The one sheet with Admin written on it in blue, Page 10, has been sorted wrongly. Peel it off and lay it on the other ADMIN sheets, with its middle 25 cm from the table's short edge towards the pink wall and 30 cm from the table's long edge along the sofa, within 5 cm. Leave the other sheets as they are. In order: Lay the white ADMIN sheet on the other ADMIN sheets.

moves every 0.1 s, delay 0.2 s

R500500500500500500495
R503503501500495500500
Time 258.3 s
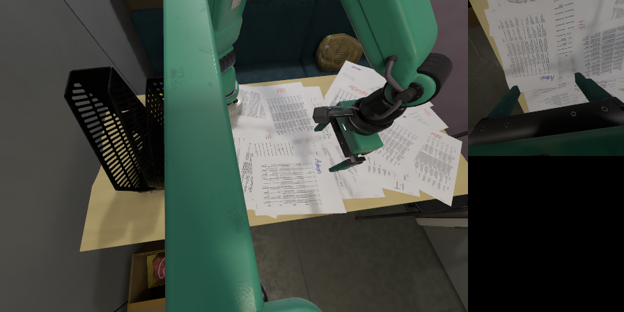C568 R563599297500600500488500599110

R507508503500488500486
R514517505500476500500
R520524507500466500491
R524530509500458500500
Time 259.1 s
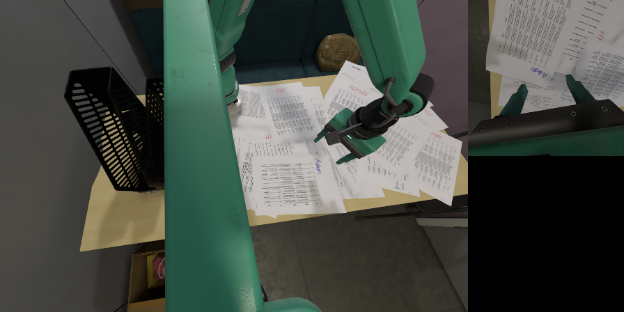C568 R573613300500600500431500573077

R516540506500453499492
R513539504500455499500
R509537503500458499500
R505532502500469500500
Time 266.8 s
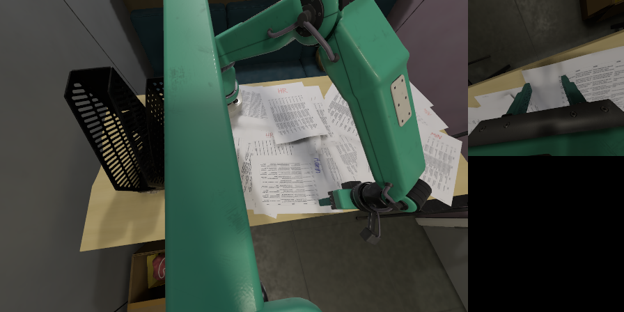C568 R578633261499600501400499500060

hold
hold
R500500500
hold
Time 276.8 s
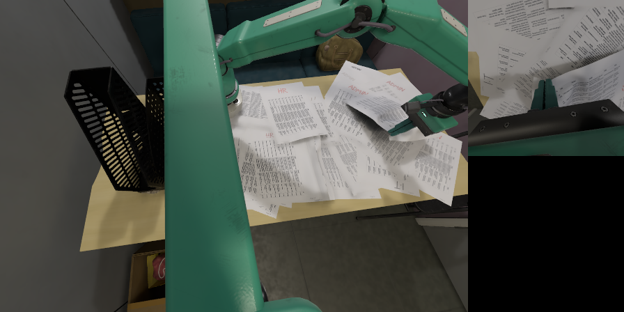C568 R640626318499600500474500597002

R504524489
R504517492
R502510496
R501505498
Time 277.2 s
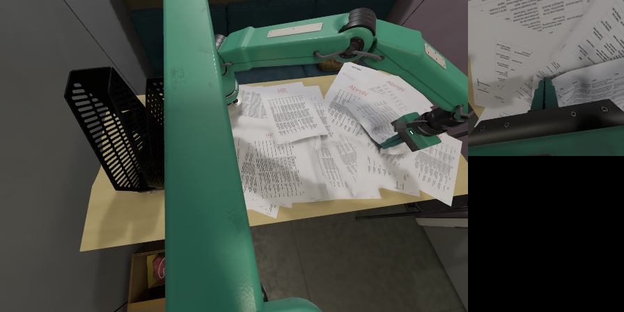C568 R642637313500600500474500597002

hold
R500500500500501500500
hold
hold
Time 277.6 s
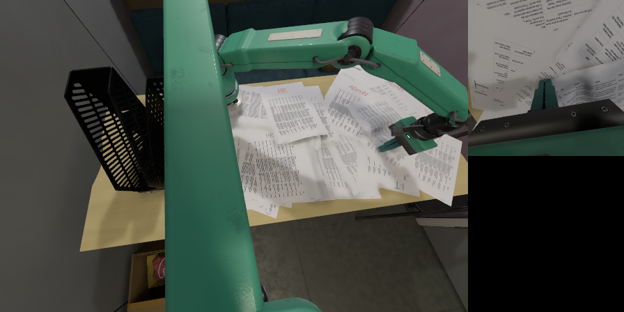C568 R642638312500600500474500597002

hold
R500499500500500500529
R500498500500500500540
R500496500500500500540
R500492500500500500540
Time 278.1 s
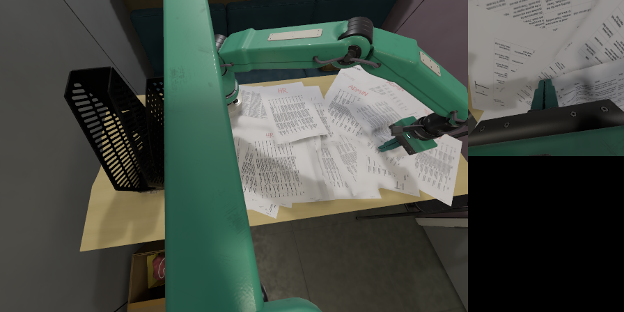C568 R642638312500600500475500597015

R500481500500500500524
R500470500
R500455500
R500446500
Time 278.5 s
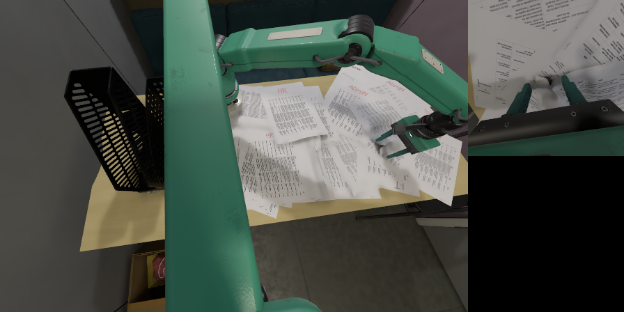C568 R642634312500600500475500597060

R500444500
R500452500
R500469500
R500485500
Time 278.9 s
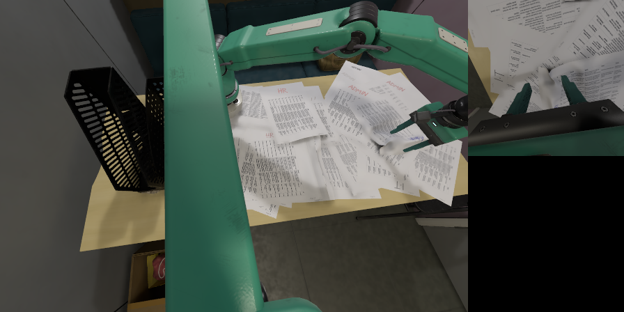C568 R642616312500600500475500597060

hold
hold
hold
hold
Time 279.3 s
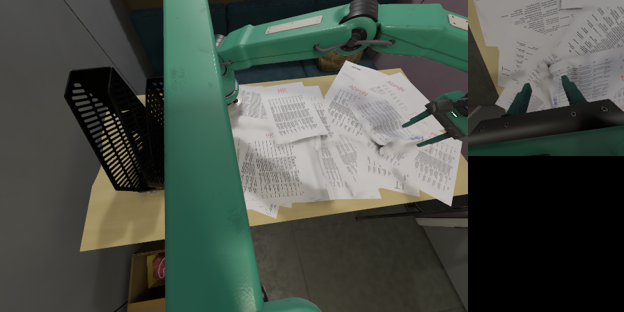C568 R642611312500600500475500597060

hold
hold
hold
hold
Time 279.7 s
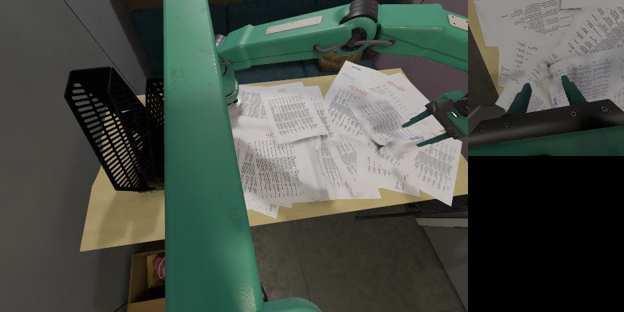C568 R642611312500600500475500597060

hold
hold
hold
hold
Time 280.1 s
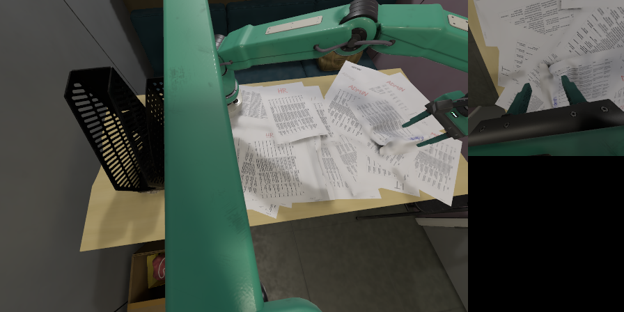C568 R642611312500600500475500597060

done
